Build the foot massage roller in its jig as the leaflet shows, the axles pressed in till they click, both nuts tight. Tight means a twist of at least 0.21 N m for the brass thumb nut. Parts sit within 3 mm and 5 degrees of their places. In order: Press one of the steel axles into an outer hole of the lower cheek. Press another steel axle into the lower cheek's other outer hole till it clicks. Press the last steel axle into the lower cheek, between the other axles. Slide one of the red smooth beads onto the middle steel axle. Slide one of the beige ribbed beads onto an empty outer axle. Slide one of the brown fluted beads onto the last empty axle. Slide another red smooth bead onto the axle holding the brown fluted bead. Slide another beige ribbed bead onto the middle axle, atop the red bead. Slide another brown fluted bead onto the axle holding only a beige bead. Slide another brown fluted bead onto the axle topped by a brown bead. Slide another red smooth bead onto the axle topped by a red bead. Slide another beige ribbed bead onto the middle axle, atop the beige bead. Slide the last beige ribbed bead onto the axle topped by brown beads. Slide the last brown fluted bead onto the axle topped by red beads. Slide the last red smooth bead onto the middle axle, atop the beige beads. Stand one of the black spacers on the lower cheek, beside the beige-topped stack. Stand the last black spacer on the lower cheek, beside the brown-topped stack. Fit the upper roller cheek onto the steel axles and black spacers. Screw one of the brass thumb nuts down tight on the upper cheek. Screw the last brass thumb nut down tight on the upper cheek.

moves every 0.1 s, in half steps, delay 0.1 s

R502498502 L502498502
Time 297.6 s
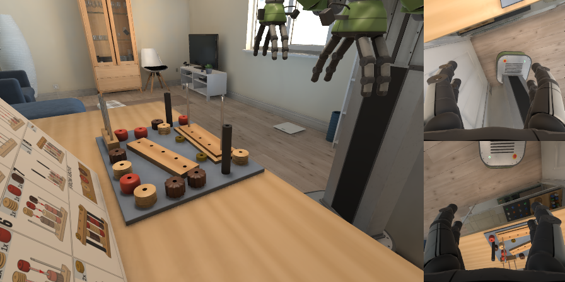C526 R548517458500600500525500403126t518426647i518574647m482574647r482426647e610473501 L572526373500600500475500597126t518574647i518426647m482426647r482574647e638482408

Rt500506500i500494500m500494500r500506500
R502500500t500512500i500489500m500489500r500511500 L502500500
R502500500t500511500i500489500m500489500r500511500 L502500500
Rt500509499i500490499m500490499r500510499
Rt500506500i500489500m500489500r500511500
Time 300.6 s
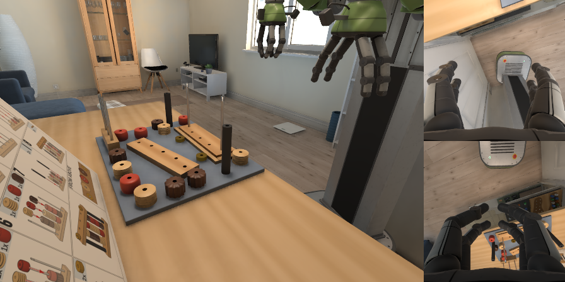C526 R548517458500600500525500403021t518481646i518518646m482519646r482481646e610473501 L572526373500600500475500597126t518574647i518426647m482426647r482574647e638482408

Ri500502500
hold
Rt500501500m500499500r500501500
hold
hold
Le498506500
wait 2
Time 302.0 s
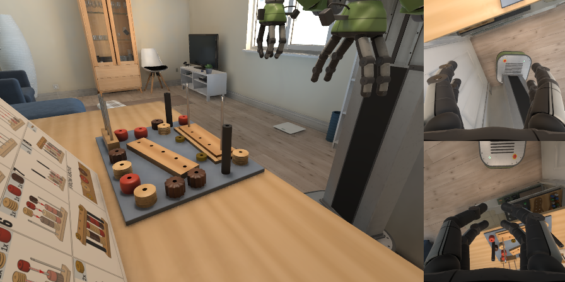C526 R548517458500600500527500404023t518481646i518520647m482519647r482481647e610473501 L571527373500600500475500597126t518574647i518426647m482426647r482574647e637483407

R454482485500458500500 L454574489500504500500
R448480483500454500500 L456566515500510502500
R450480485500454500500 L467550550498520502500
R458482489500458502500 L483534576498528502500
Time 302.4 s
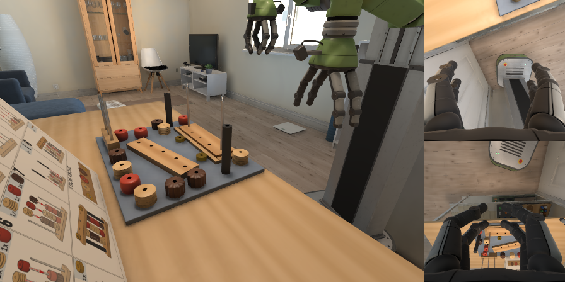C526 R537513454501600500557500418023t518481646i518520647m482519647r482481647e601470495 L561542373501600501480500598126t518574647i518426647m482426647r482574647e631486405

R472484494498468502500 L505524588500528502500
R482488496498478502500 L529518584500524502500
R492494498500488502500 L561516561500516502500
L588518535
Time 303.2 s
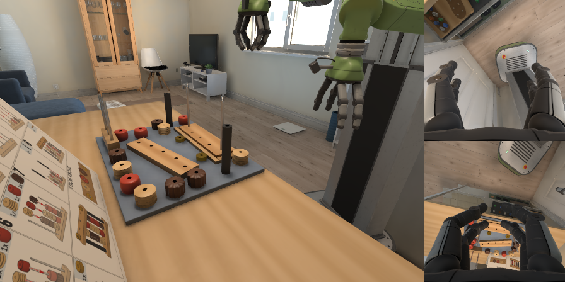C526 R531511452500600500574500432023t518481646i518520647m482519647r482481647e594466492 L588552397500600499501501600126t518574647i518426647m482426647r482574647e663485413

L600518523
L600518523
L596518521
L588516519
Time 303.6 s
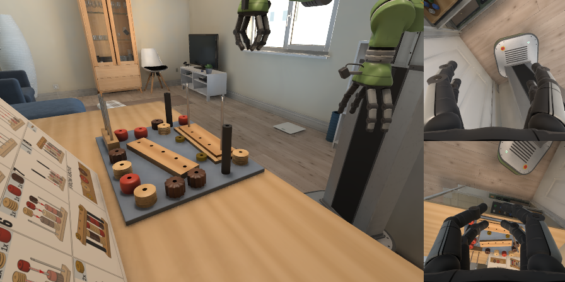C526 R531511452500600500574500432023t518481646i518520647m482519647r482481647e594466492 L607556401500600500501500600126t518574647i518426647m482426647r482574647e679479417

R500498500 L572512517
L556508513
L536506508
L522504506
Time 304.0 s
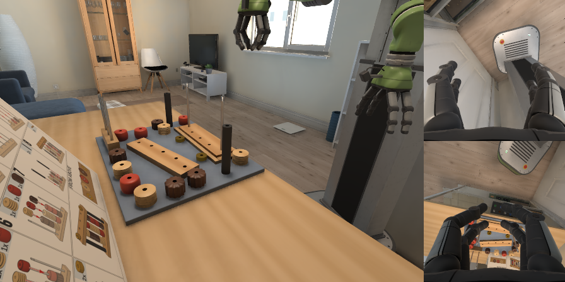C526 R531511452500600500574500432023t518481646i518520647m482519647r482481647e594466491 L622558404500600499501501600126t518574647i518426647m482426647r482574647e693474420

Re496524498 Le512524510
Le506528510
R500500500 Le504528508
Le504528508
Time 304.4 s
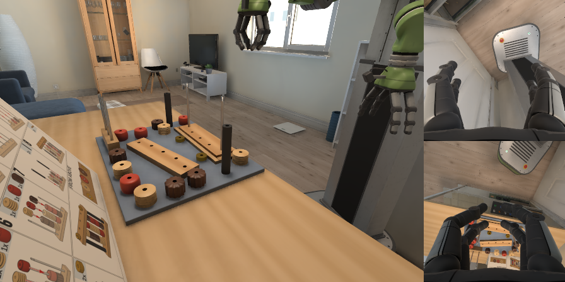C526 R531511452500600500574500432023t518481646i518520647m482519647r482481647e594469491 L624558405500600500501500600126t518574647i518426647m482426647r482574647e696473420

hold
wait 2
B505499503
B514496509
L498500500 B524494515
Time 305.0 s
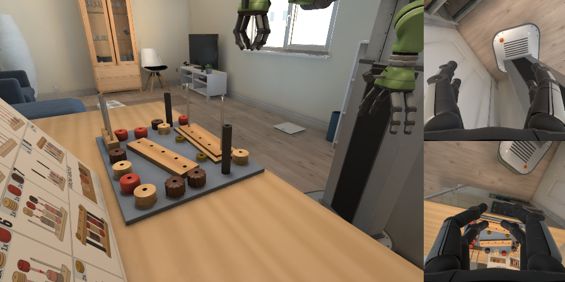C526 R530510451499600500574501433023t518481646i518520647m482519647r482481647e593469491 L623558404500600500500500600126t518574647i518426647m482426647r482574647e695473420

B533492520
B542490524
B548489529
B553488532
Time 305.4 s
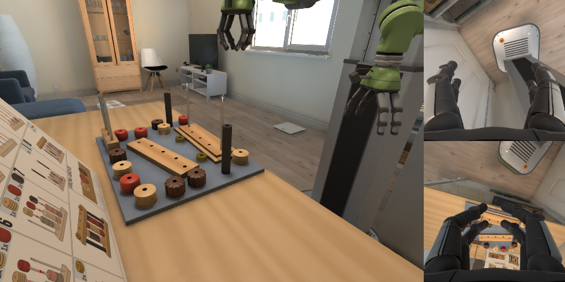C526 R514510443500600500578500438023t518481646i518520647m482519647r482481647e577469487 L610558403500600500493500600126t518574647i518426647m482426647r482574647e683474423

B557487534
B558487535
B557487535
B556487534
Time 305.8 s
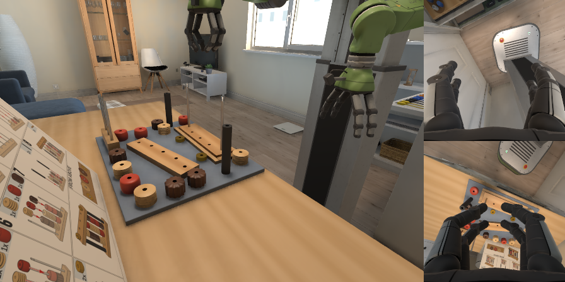C526 R488511426500600500585500448023t518481646i518520647m482519647r482481647e542469476 L588558397500600500482501598126t518574647i518426647m482426647r482574647e656473426

B552488532
B547490528
B540491524
B532492520
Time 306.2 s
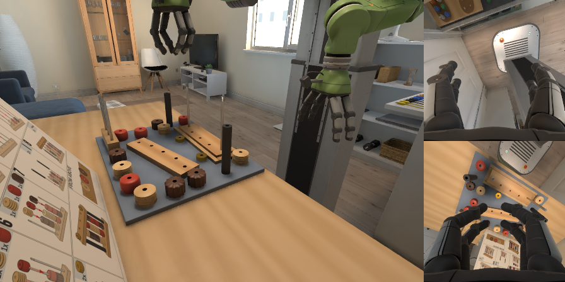C526 R471511413500600500589500455023t518481646i518520647m482519647r482481647e524469468 L573559392501600500474501596126t518574647i518426647m482426647r482574647e641473426

B522494514
B513497508
hold
hold
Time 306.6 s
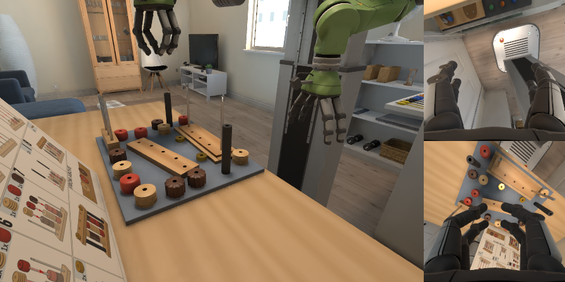C526 R464511406500600500591500458023t518481646i518520647m482519647r482481647e513469463 L568559389501600500470500595126t518574647i518426647m482426647r482574647e632473426

hold
hold
hold
hold
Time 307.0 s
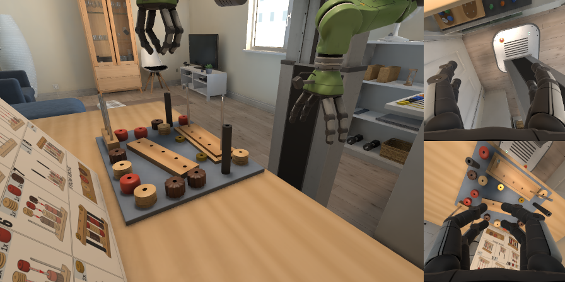C526 R466510406500600500591500458023t518481646i518520647m482519647r482481647e513469462 L569558389500600500470500595126t518574647i518426647m482426647r482574647e632473426

hold
hold
hold
hold
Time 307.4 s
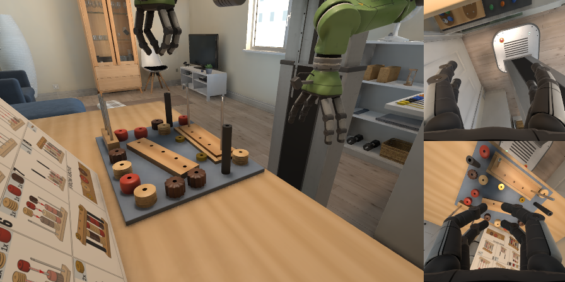C526 R465511406500600500591500458023t518481646i518520647m482519647r482481647e513469462 L568559389500600500470500595126t518574647i518426647m482426647r482574647e632473426

R502506502e500508500 L502506500e500508500
R500522500e500522500 L500522500e500522500
R498538500e500536500 L498538500e500536500
R498548500e500546500 L498548500e498544498
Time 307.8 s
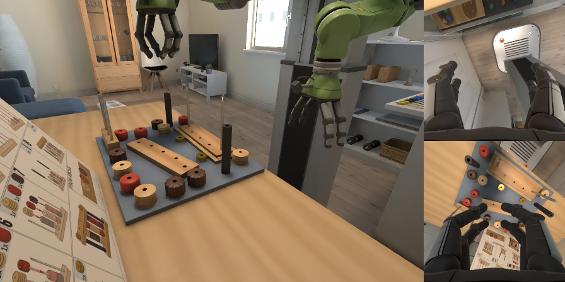C526 R465514406500600500591500458023t518481646i518520647m482519647r482481647e513472462 L568562389500600500470500595126t518574647i518426647m482426647r482574647e632476426

R500552502e500550500 L500550500e500546500
R502546502e500546500 L502546502e500544500
R502536500e500538500 L502536502e502540500
R500520500e500524498 L502520502e502530502
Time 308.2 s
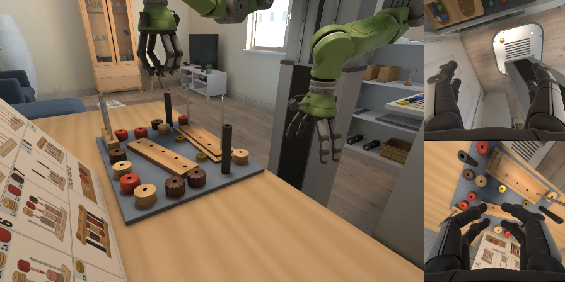C526 R465525406500600500591500458023t518481646i518520647m482519647r482481647e513482463 L568573389500600500470500595126t518574647i518426647m482426647r482574647e631486426

L500506500
hold
hold
hold
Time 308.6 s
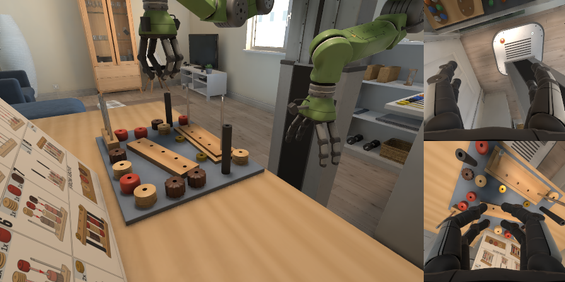C526 R465527406500600500591500458023t518481646i518520647m482519647r482481647e513485462 L568574389500600500470500595126t518574647i518426647m482426647r482574647e632489426

hold
R476500488
R448504471
R427506459
R413506453
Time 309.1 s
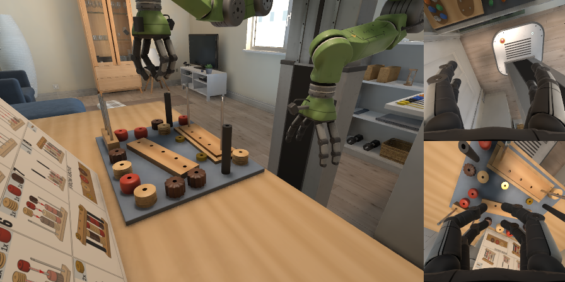C526 R460527403500600501591500458023t518481646i518520647m482519647r482481647e509484458 L568574389500600500470501595126t518574647i518426647m482426647r482574647e632489426

R409506453
R413506453
R423506457
R432506465
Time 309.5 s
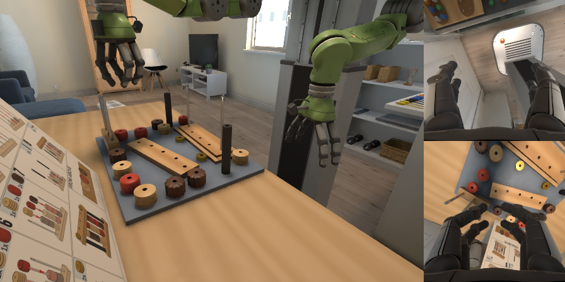C526 R440529392501600501591500458023t518481646i518520647m482519647r482481647e493480445 L568574389500600500470500595126t518574647i518426647m482426647r482574647e632489426

R452510475
R472514486
R486510494
hold
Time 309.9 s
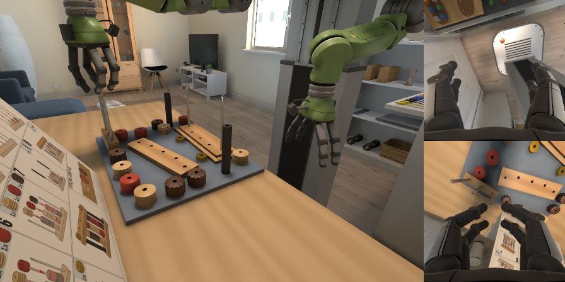C526 R429531386501600501591500458023t518481646i518520647m482519647r482481647e484477439 L568574389500600500470500595126t518574647i518426647m482426647r482574647e632489426

hold
R502500502
hold
hold
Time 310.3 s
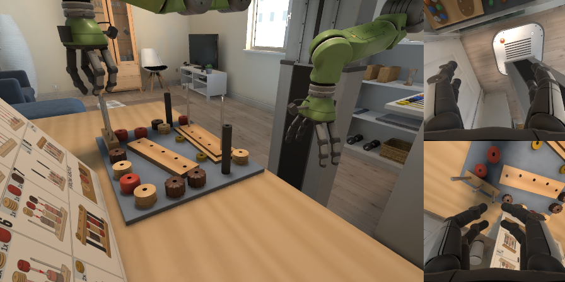C526 R428532386500600500591500458023t518481646i518520647m482519647r482481647e484477439 L568574389500600500470500595126t518574647i518426647m482426647r482574647e632489426

hold
hold
hold
R504496504
hold
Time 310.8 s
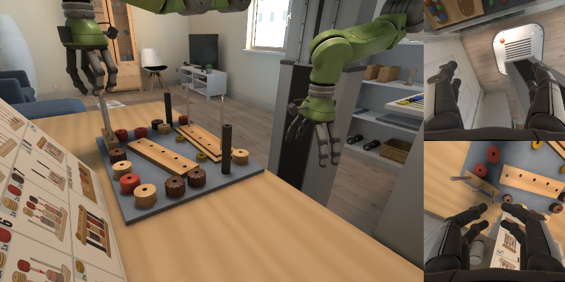C526 R428532386500600500591500458023t518481646i518520647m482519647r482481647e484477439 L568574389500600500470500595126t518574647i518426647m482426647r482574647e632489426

hold
hold
hold
R498506502t500501500i500498500m500499500r500501500
R494514500t500503499i500494498m500494498r500506498
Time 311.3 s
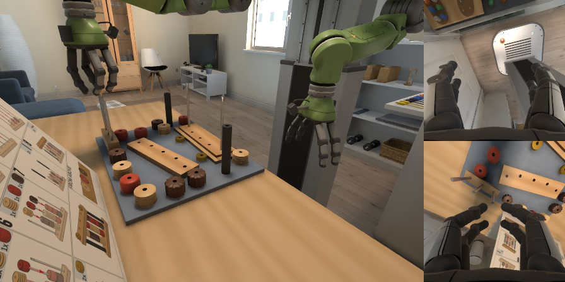C526 R429532386500600500591500458023t518481646i518520647m482519647r482481647e484477439 L568574389500600500470500595126t518574647i518426647m482426647r482574647e632489426

R496522500t500501500i500498500m500498500r500502500
R500534502t500501500i500499500m500498500r500502500
R502562502t500504499i500495499m500495499r500505499
R502588502t500499500i500500501m500500501r500500501
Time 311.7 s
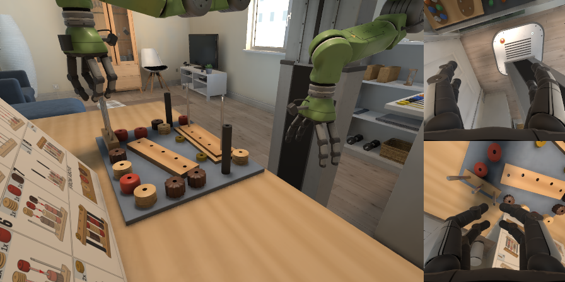C526 R428537386500600500591500458018t518482646i518517646m482516646r482484646e484479439 L568574389500600500470500595126t518574647i518426647m482426647r482574647e632489426

R502596502t500503500i500495499m500496499r500504499
R500588502t500500501i500501501m500502501r500498501
R500564502t500502500i500497499m500497499r500503499
R502540502t500499501i500502501m500502501r500498501
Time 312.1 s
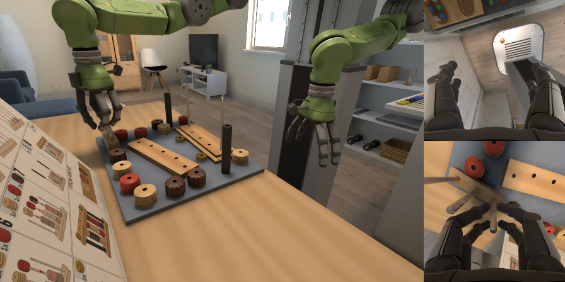C526 R428559386501600501591500458013t518485646i518514646m482514646r482486646e483486438 L568574389500600500470500595126t518574647i518426647m482426647r482574647e632489426

R502524500
R502518500
hold
R502502502
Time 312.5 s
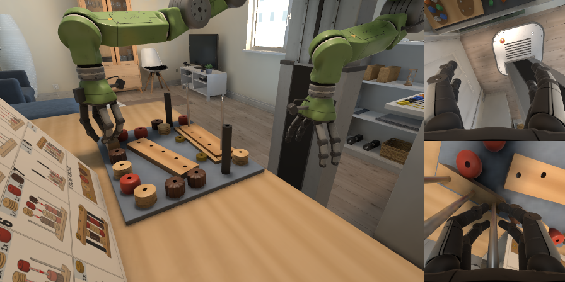C526 R428564386500600500591500458015t518484647i518515647m482515647r482485647e483486438 L568574389500600500470500595126t518574647i518426647m482426647r482574647e632489426

hold
hold
Rt500504500i500497500m500497500r500503500
Rt500506500i500495500m500495500r500505500
R500504502t500506500i500495500m500494500r500506500
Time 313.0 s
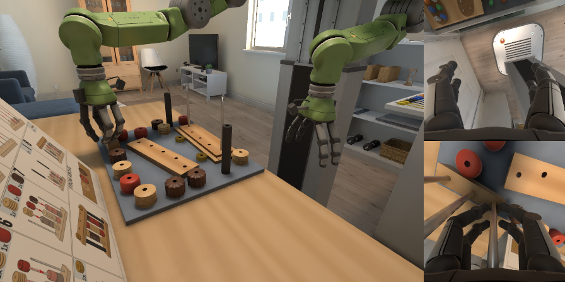C526 R428564386500600500591500458014t518485647i518515647m482515647r482485647e483487438 L568574389500600500470500595126t518574647i518426647m482426647r482574647e632489426

Rt500506500i500495500m500494500r500506500
Rt500501500i500497500m500494500r500506500
Rt500503499m500498499r500502499
Rt500506497i500492497m500495497r500505497
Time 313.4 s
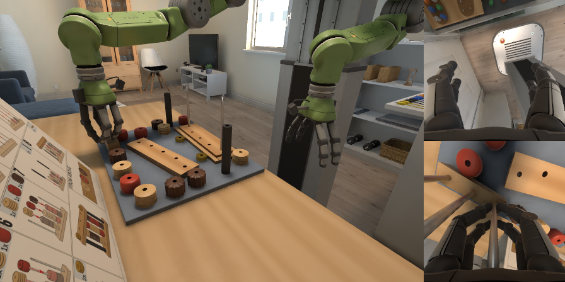C526 R427564386500600500591501458005t518490648i518511648m482508647r482492647e483486437 L568574389500600500470500595126t518574647i518426647m482426647r482574647e632489426

Rt500510496i500488495m500491495r500509495
Rt500510496i500487494m500490495r500510495
Rt500510496i500487494
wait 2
R502472504
R504440504
R502412502
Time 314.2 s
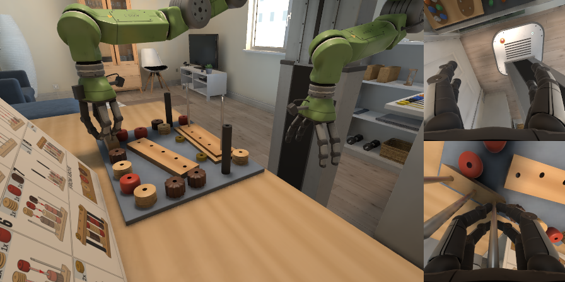C526 R427560386500600500591500458003t518491647i518510647m482506645r482494645e483486438 L568574389500600500470500595126t518574647i518426647m482426647r482574647e632489426

R504400504
R512400506e504466504 Le500502500
R522416510
R548452523
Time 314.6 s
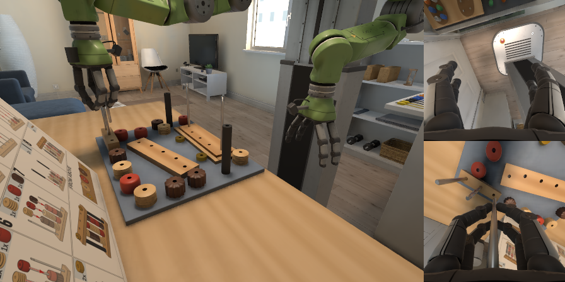C526 R429540387499600500591501458003t518491647i518510647m482506645r482494645e485482440 L568574389500600500470500595126t518574647i518426647m482426647r482574647e632490426

R574488537
R587508545
R593516547
R595520547
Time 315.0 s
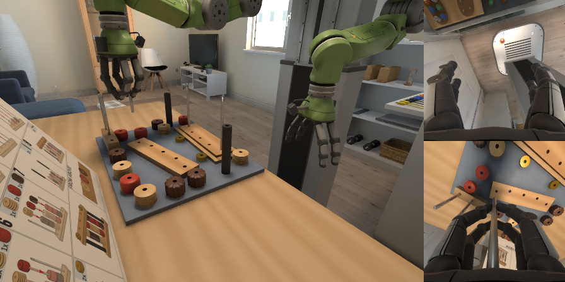C526 R445537395499600499591501458003t518491647i518510647m482506645r482494645e497487448 L568574389500600500470500595126t518574647i518426647m482426647r482574647e632490426

R595522547
R593522547
R591520545
R583518541502502498500e557510559 Le500502500
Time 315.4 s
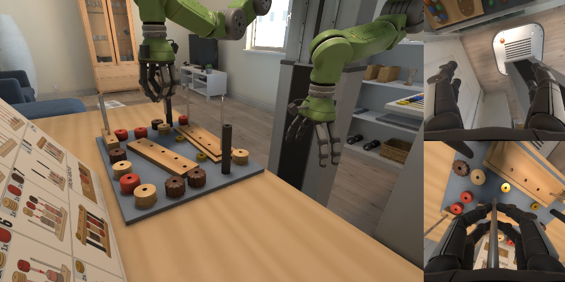C526 R465542405499600499591501458003t518491647i518510647m482506645r482494645e512495462 L568574389500600500470500595126t518574647i518426647m482426647r482574647e632490426

R574516537
R556514529
R538510519
R518504508500500498500
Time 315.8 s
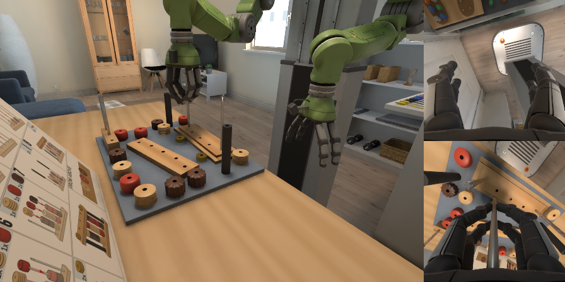C526 R480545412499600500590501457003t518491647i518510647m482506645r482494645e523497473 L568574389500600500470500595126t518574647i518426647m482426647r482574647e632490426

R506502502
hold
hold
R500500502500500498500
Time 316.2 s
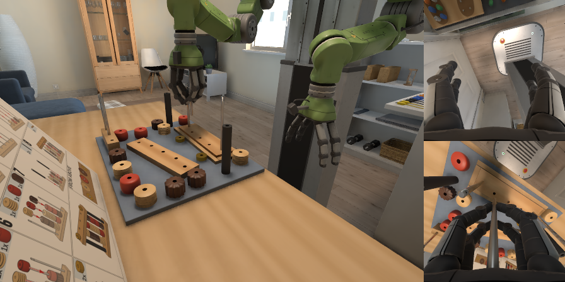C526 R481546413500600500590500457003t518491647i518510647m482506645r482494645e525498475 L568574389500600500470500595126t518574647i518426647m482426647r482574647e632490426

hold
R500498500
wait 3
R498500500
R498502500
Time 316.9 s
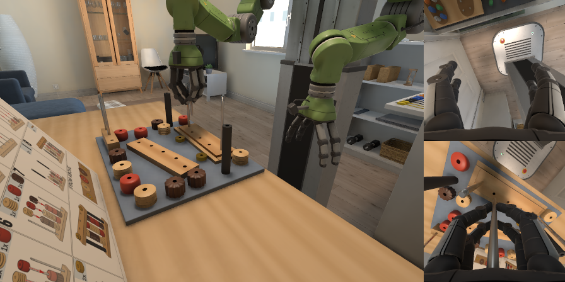C526 R481546413500600500590500457003t518491647i518510647m482506645r482494645e524498475 L568574389500600500470500595126t518574647i518426647m482426647r482574647e632490426

hold
hold
hold
R498522500
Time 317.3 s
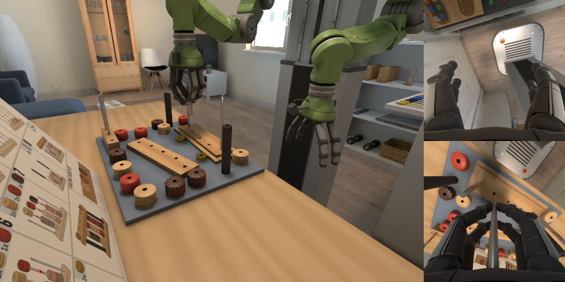C526 R481546413500600500590500457003t518491647i518510647m482506645r482494645e524498475 L568574389500600500470500595126t518574647i518426647m482426647r482574647e632490426

R498544500
R500550500
R500546500
R500536502
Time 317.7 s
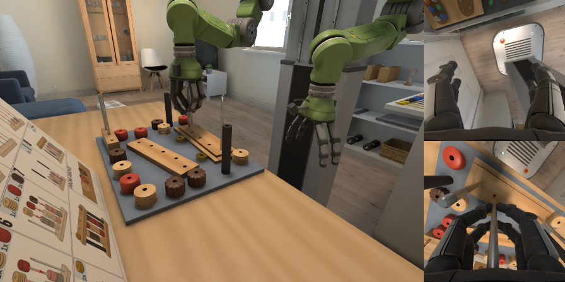C526 R481556412501600500590500457003t518491647i518510647m482506645r482494645e525502475 L568574389500600500470500595126t518574647i518426647m482426647r482574647e632490426

R500522502
R500518502
R500516500
R500510500
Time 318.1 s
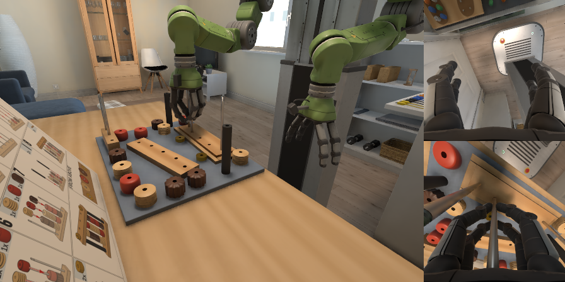C526 R481561413501600500590500457003t518491647i518510647m482506645r482494645e525503475 L568574389500600500470500595126t518574647i518426647m482426647r482574647e632490426

hold
hold
R500504500
R502508500
R502514500
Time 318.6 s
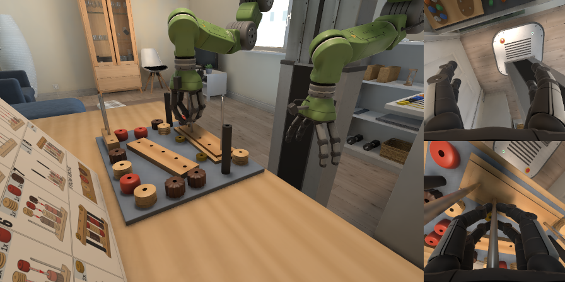C526 R481562412500600500590500457003t518491647i518510647m482506645r482494645e525504475 L568574389500600500470500595126t518574647i518426647m482426647r482574647e632490426

R500514500
R500514502
R500512502500500500500
hold
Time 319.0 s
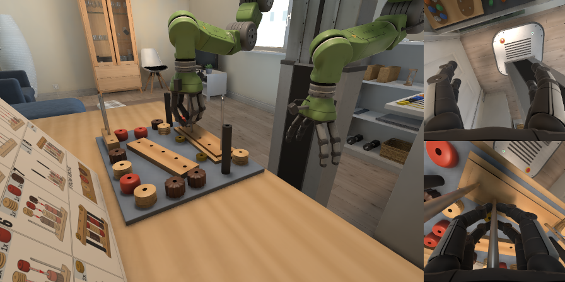C526 R481563412500600500590500457003t519491647i518510647m482506645r482494645e525504475 L568574389500600500470500595126t518574647i518426647m482426647r482574647e632490426

R500512502
R500510502t500507497i500490496m500493497r500507497
R500506502t500502499i500497499m500498499r500502499
R500500502t500499500i500501500m500501500r500499500
R500494502t500499500i500501500m500501500r500499500
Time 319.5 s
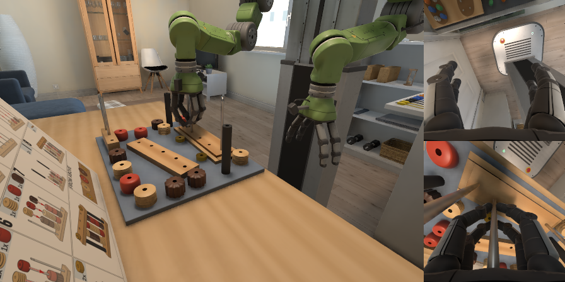C526 R481563412500600500590500457004t519491647i518510647m482506645r482494645e525504475 L568574389500600500470500595126t518574647i518426647m482426647r482574647e632490426

R500486502t500498500i500502500m500502500r500498500
R500460500t500498500i500502500m500502500r500498500
R500432500t500495499i500505499m500506500r500494500
R500412500t500492499i500508499m500510500r500490500
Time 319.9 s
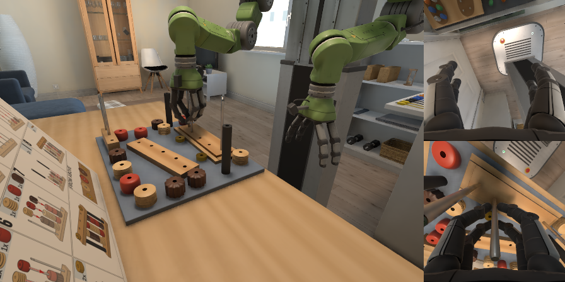C526 R481559412500600500590500457009t519488648i518513647m482508646r482492646e525503475 L568574389500600500470500595126t518574647i518426647m482426647r482574647e632490426

R500402500i500506500m500509501r500491501
R500398500i500503500
R496400500t500499500m500503501r500497501
R482414496
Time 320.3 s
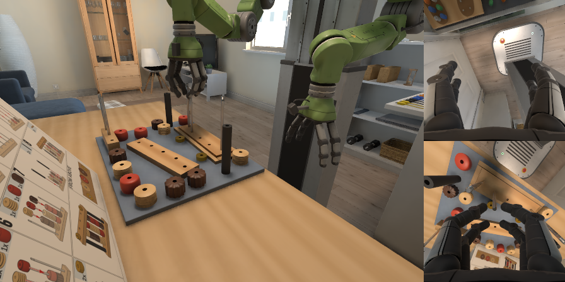C526 R481538412500600499590500457023t519480647i518519647m482518646r482482646e524495474 L568574389500600500470500595126t518574647i518426647m482426647r482574647e632490426

R464436490
R436468481502498500500
R414496475
R402508471500498500500
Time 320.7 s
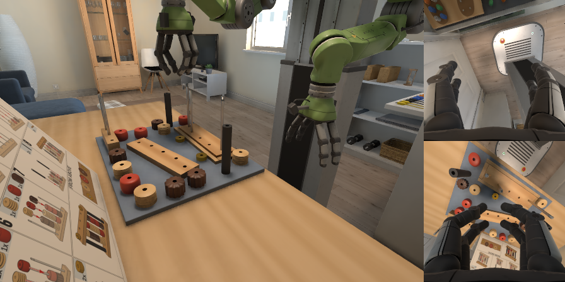C526 R473524410500600500591500458023t519480647i518519647m482519647r482481647e518486467 L568574389500600500470500595126t518574647i518426647m482426647r482574647e632490426

R398512471
R398512473498498502500
R402510473
R402510473498498502500
